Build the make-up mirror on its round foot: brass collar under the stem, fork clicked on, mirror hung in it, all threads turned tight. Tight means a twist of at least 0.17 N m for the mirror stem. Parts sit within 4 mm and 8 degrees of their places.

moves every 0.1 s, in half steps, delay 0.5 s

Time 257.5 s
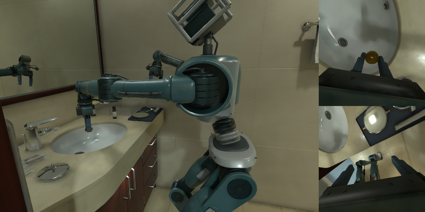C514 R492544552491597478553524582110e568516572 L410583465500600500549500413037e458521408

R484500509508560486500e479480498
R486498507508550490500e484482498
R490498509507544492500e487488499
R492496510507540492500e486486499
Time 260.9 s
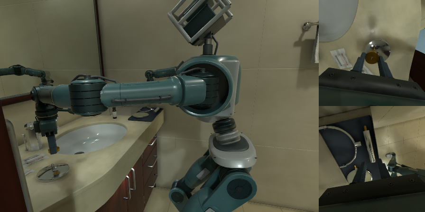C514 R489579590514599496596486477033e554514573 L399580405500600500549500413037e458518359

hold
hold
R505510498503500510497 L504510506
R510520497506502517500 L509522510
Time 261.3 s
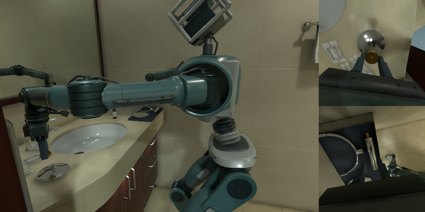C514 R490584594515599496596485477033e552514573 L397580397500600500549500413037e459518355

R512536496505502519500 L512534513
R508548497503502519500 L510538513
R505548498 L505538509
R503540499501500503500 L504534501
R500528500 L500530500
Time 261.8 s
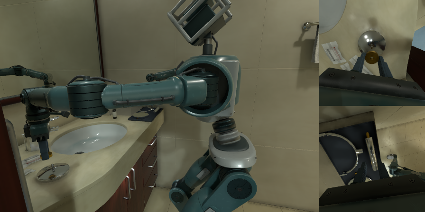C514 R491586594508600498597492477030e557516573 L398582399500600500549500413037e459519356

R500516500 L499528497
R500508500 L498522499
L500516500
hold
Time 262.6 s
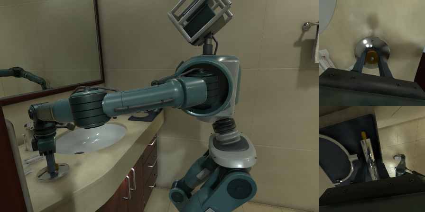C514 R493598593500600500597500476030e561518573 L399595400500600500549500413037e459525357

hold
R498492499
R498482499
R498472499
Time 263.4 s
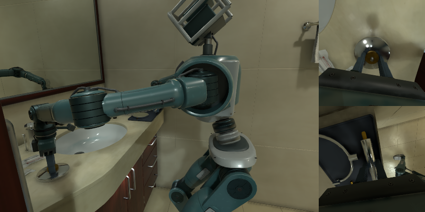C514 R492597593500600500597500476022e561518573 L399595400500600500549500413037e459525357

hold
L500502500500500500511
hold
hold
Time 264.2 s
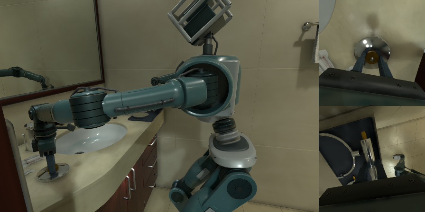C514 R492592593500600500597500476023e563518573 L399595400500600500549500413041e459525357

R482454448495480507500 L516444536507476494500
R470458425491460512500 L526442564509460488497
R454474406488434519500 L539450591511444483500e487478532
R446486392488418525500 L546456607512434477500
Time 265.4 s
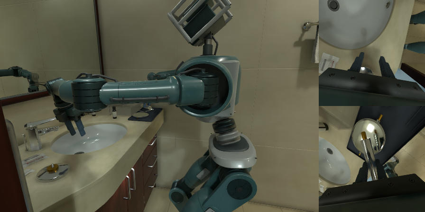C514 R475579554479595479576530558023e561517573 L414573434519596518594487469045e455518368

R442486386514428562500e442500494 L546454607494440457500
R443486389518432563500e439502491 L538462593492448460500
R445486390521436566500e432502486 L530472570495462470500
R453488403520448558500 L518484542497476481500
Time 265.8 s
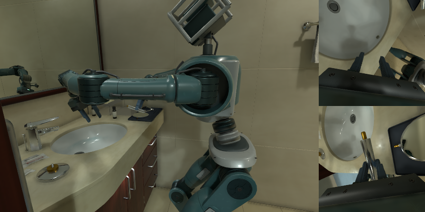C514 R461576526462584462506544590023e551515573 L426562461533589533589459522045e454516384

R467490431515464543500 L506490517
R481494462507480525500 L501498503
R491498486502492512500
hold
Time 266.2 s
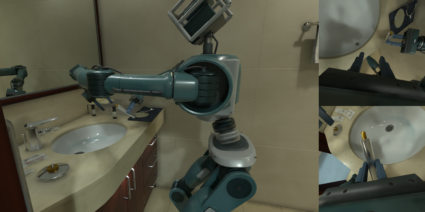C514 R450574505451571450450524583023e541515572 L434555480542581542562441552045e454514394

hold
hold
hold
L504508506
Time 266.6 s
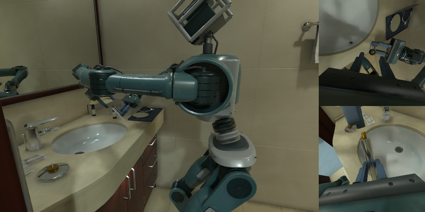C514 R444572492445562443428501570023e530516569 L435553483543579544555439557045e455514398

L508518512
L514528519501502498500
L519536523503502499500
L519534523
L514528519
L510520513
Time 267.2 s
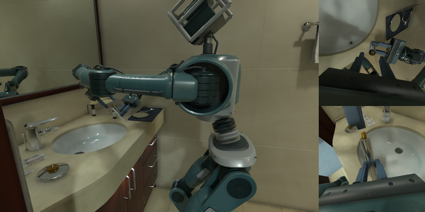C514 R444572492445561443428500570023e530516569 L436553484543579544555439557045e455514398

L508514507
hold
L500502500500500500460
L500500500500500500460
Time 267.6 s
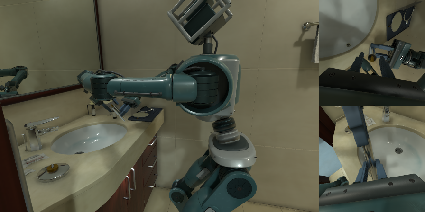C514 R444572492445561443428500570023e530516569 L439560488544578545555438555045e455518400

L500500500500500500460
hold
hold
hold
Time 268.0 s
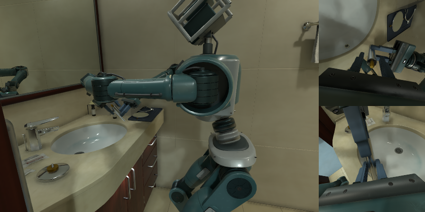C514 R444572492445561443428500570023e530516569 L441563490544578545555438555045e456520401

R500500500500500500513
hold
hold
hold
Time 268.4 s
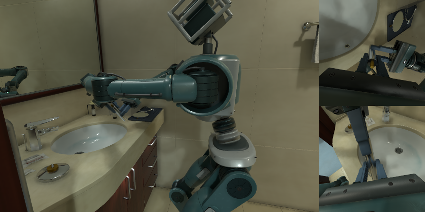C514 R444572492445561443428500570023e530516569 L441564490544578544555438555024e456520401

R502498501
R510490508 L496502494498498499500
R519482523501500498500 L488506482494492498500
R525482551500506489500 L475508455481474493500
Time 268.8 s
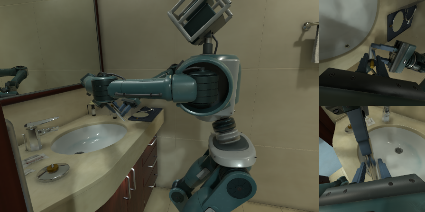C514 R444572492445561443428500570036e530516569 L441564490543578544555438555023e456520401

R528488576502512479486 L464506429467452485500
R524504600504518469500 L455504409456434480500
R518518615505524461500 L450500398450422480500
R514524622504530457500 L447498395450416480500
R514524622506532457500 L448498393453412483500
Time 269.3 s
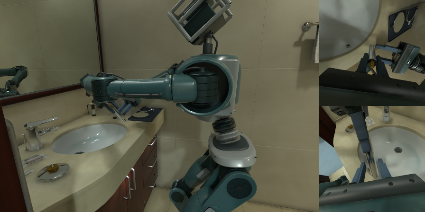C514 R446570495445562444428500570036e533516570 L440564488543579544553439558023e455520400

R514524622509534461500e501488498 L450500394456410487500
R516524623511534461500e494486498 L450498394457408489500e509460456
R515522624512536464500e486490497 L450498394460408493500e512458460
R515524624516538465500 L448496393463406496500
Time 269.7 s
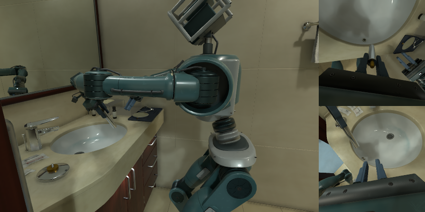C514 R451571515453574452440513579022e544515572 L430565470534587536511458590023e454514388

R515524624518538466500 L448498393468404500500
R515524624520538467500 L447496395471402503500
R516522623521538470500 L449496396474402505500
R513520617521538474500 L452496399477406508500
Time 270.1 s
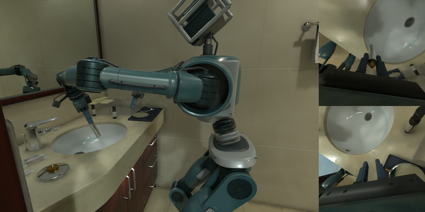C514 R454576542468589467467522592022e545514572 L419566446523594524446491584023e455506376

R511516595517532479500e454492486 L460498417482424508500
R508512566514520486500e466494488 L473498444489448506500
R501504535509510493500 L487498469494472504500
R500502511
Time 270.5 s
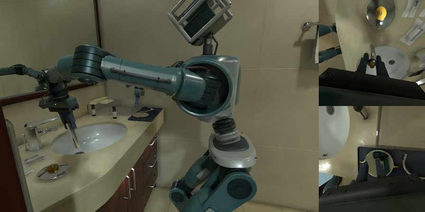C514 R458581569485598484499516599022e539512571 L407565423510599511404507527023e458499368

hold
L499500502500500500500
hold
L500500500
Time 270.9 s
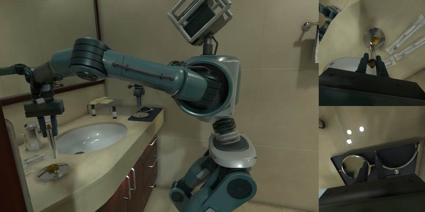C514 R460584590499600498523502597022e531511569 L399565405501600501405501470023e460496364

L505502493
L508504486
L509504484
L507506483
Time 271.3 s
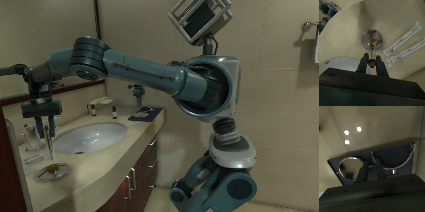C514 R460584591500600500524500597022e530512568 L398564404500600500406500466023e460496363

L504512491
L501516498
L499516502
L499512502
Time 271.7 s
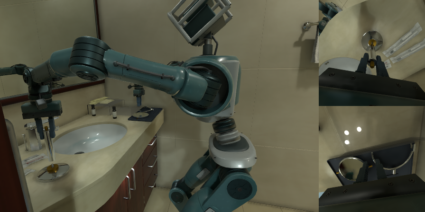C514 R460584591500600500524500597022e530512568 L399565403500600500406500466023e460496362

L500506500
hold
hold
hold
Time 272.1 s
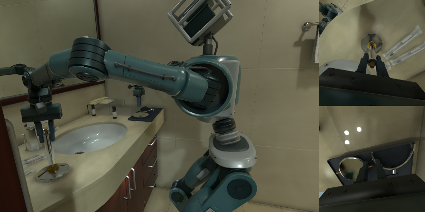C514 R460584591500600500524500597022e530512568 L400568400500600500406500466023e461497359

R502512501 L500504500
R501526503 L499508502500506500500
R500540504 L499508502500538500500
R499548504 L500508500500576500500e498504499
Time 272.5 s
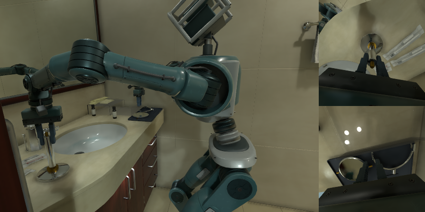C514 R460584591500600500524500597022e530512568 L400570401500600500406500466023e460498360

R499546502 L500508500500600500500
R500536500 L500508500498612499500
R500524500 L498510499498618499500
R497514501 L498510499497620501500
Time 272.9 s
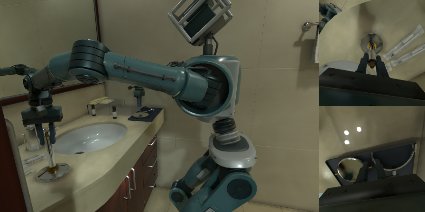C514 R461587591500600500524500597022e529513568 L400570401500600500405500467023e460498360

R497508501 L498510499499620502500
R498502499500500500478 L497510501499620502500
R500500500 L497510501499620502500e499508497
L497510501499620502500e498504499
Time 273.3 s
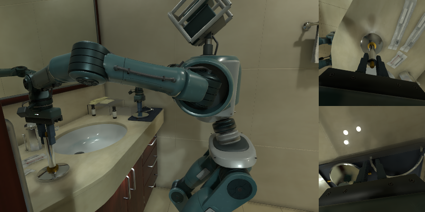C514 R461596592500600500524500597022e527516568 L400570401500600500406500534023e460499359

L497510503499618502500
L497510503499620502500
L497510503499620502500
L497510503499620502500
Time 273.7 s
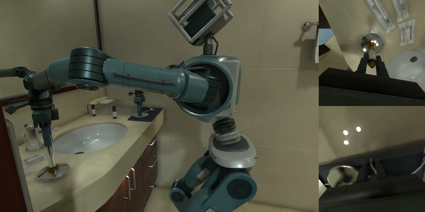C514 R461598592500600500524500597012e527517568 L400570400501600500478500597023e460502357

R500492500500500500500 L496510505499620502500
R498480499 L498510506499618502500
R497462492 L498510506501620503500
R495448481 L501510503499620502500e499508497
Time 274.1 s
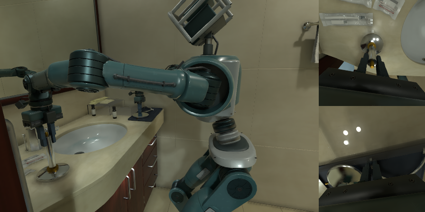C514 R461598592500600500524500597007e527517568 L400570400501600500552500585023e460503357

R491438462500498500500 L501510503499620502500e497504501
R490438444497494503500 L501510503500620500500e501506498
R487446419493488506500 L502510501500620500500e498508499
R486456400490484509500 L504510501500618500500
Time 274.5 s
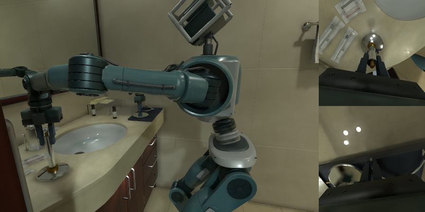C514 R461596592500600500524500597007e528516568 L400570400500600500599500514023e460506357

R484462388489482511500 L504510501500620500500
R484462384488480513500 L504510500500618500500
R486462384488480514500 L504510500500608500500
R486462384490480515500e501486498 L504510500500586500510
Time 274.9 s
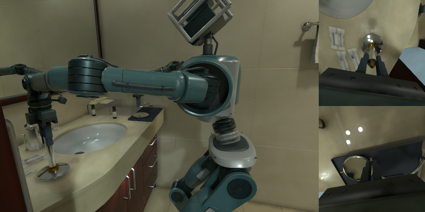C514 R459584584498600499522501597007e531511569 L399570401501600500573500432023e459507357

R484462384490480515500e491482494 L503510499500518500509
R485462382490480515500e486482492 L501506498502446501500
R486462384491480516500 L500500500502404501500e501492498
R486462384491480516500 L500500500500388500500
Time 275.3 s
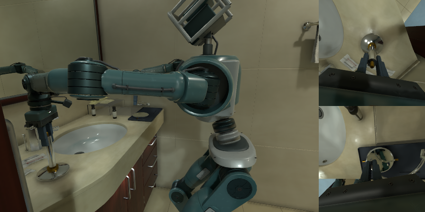C514 R455573557489599490507511599007e536508570 L399570401501600500485500401023e459509357

R484462384491480516500 L500500500500382500500
R483462386493482517500 L500500500500382500500
R484460384493482519500 L500500500500382500500e502490501
R487460383493482519500 L500500500500380500500
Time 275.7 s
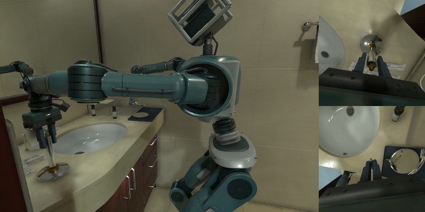C514 R453566535481596481492518598007e534505569 L400571401501600500480500402032e459510356

R486462384494482519500 L500500500500382500500
R484460384494482519500 L500500500500380500500
R486460384494482519500e450472458 L500500500502380501500
R486460384494482521500e450468452 L500500500502382501500e501488503
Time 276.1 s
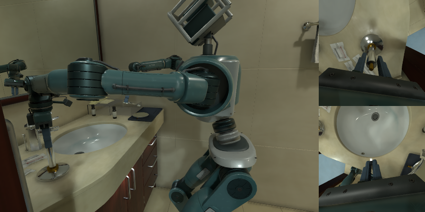C514 R449558510473592472476521595007e527502566 L400571401500600500561500421032e459508356

R486460384494484521500 L500500500500382500500
R485460386496484520500 L500498500500382500500
R485460386497484523500 L500500500500382500500
R488460385496486522500 L500500500502382501500
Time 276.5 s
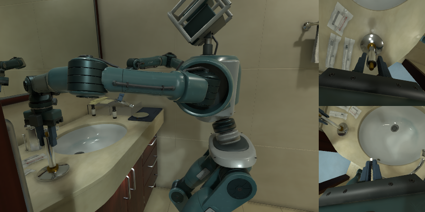C514 R446549484465586464460521589007e517497559 L400571401500600500600500498032e459507357

R488458385496486522500e459472425 L499500502502380501500e500488504
R486458384497486523500e463470420 L500500500501380498500
R487460387497486523500e466476418 L500500500501382498500
R487462392497488523500 L500500500500382500500
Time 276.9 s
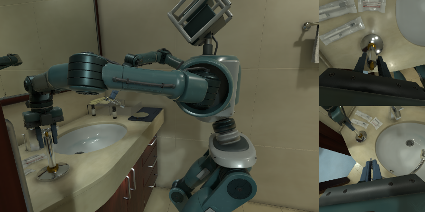C514 R443541459457579456446517582007e505491547 L400571401500600500564500577032e460505357

R490468416499490519500 L502500501500382500500
R493478441499494513500 L500500500500382500500
R496488473 L500498500500382500500
R499496493499500504500 L500500500502384501500e502484505
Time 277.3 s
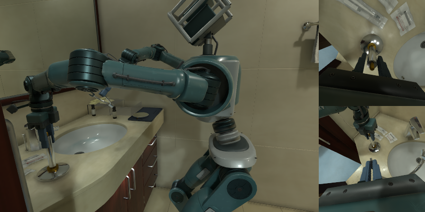C514 R440532433450570449435509575007e495485531 L400571401500600500480500598032e460502358

L500500500502392501500
L500500500500414500468
L500500500500484500500
L500500500500556500500
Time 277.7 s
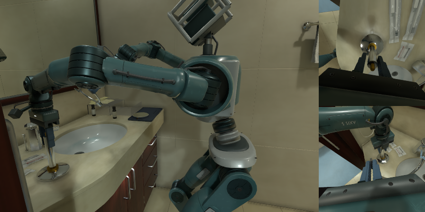C514 R438525413445562444428500570007e490482515 L400571401500600500407500536032e460500359

L502500501500598500500
L502500501500614500500
L502500501498618499500
L502500501497618501500
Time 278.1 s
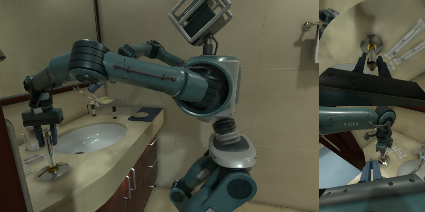C514 R438525413445561443429500570007e490483516 L400571401500600500404500470029e460498360

L502500501499618502500
L503502499498620499500e498506499
L503502499498618499500
R500500500 L503502499499618502500
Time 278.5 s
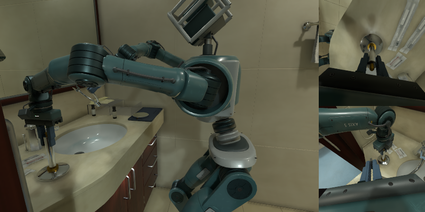C514 R437525413445561443429500570007e490483516 L400571401500600500405500530023e460500359

L503502499499620502500
L501502498497620501500
L501502498497618501500
L501502498500618500500e501504496
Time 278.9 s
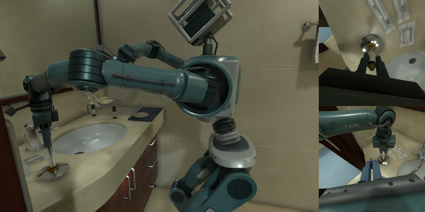C514 R437525413445561443429500570007e490482516 L400571401501600500474500597023e460503358

L501502498499620502500
L503502499499618502500
L501502498500618500500
L501502498500620500500
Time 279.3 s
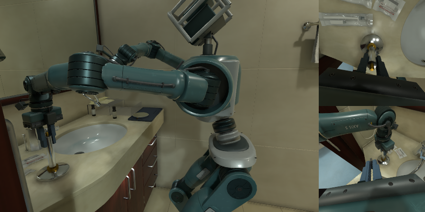C514 R437525413445561443429500570007e490483516 L400571401500600500550500587023e459505357

L501502498499618502500
L501502498499618502500e502502494
L501502498500620500500
L501502498500620500500
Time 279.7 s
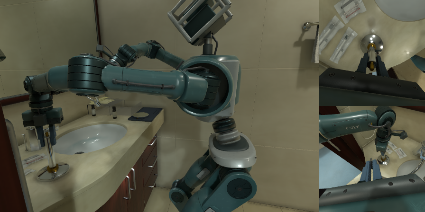C514 R437525413445561443429500570007e490482516 L400571401500600500599500516023e459506357

L501502498500620500500
L501502498500616500500
L501502498500608500500
L501502498500592500500e500496500
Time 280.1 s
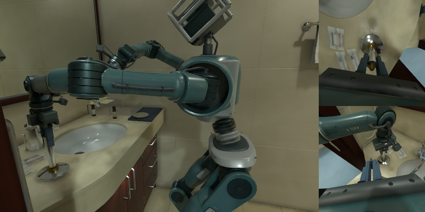C514 R437525413445561443429500570007e490482516 L400571401500600500574499433023e459508357

L500502500500554500500
L500502500500520500500
hold
hold
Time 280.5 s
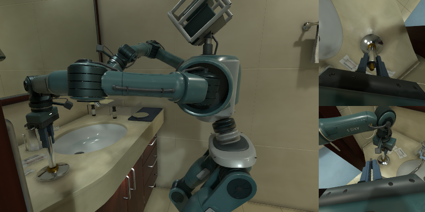C514 R437525413445561443429500570007e490482516 L400571401500600500495500400023e459509356

L500502500500460500510
L500502500500420500509
L500502500502396501500
L500498500502386501500
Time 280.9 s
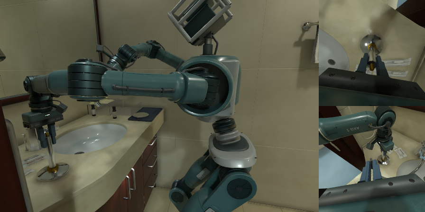C514 R438525413445561443429500570007e490483516 L400571401500600500452500412023e459509356

L500498500500382500500
L500500500500382500500
L500500500502382501500e503488499
L500498500502380501500
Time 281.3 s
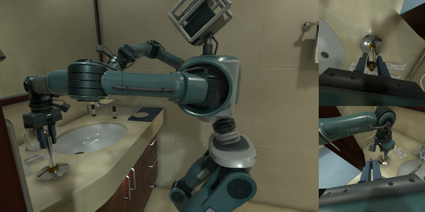C514 R437525413445561443429500570007e490483516 L400572401500600499479500402032e459509356

L500498500500380500500
L500500500500382500500
L500500500500382500500
L500500500502382501500
